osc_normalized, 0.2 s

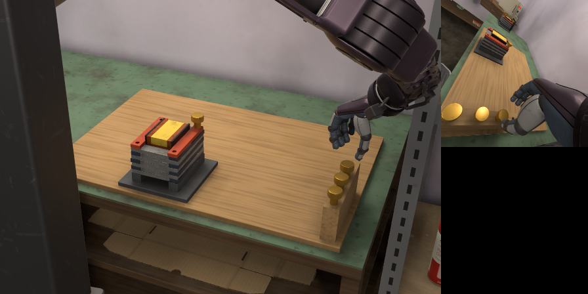R 359 -421 144, 1 0 -100, 63 77 1, 36, tips 13 14 104, 18 63 106, 3 64 105, -11 64 102, -23 65 92. Base. Camera -607 -414 700, 84 19 -51, 23 -97 1

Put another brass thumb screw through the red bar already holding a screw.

[0.001, -0.001, -0.038, -0.001, 0.006, 0.000, 0.11, 0.000, 0.000, 0.000, 0.000, 0.000, 0.000, 0.000, 0.000, 0.000, 0.000, 0.000, 0.000, 0.000, 0.000, 0.000, 0.000, 0.000, 0.000]
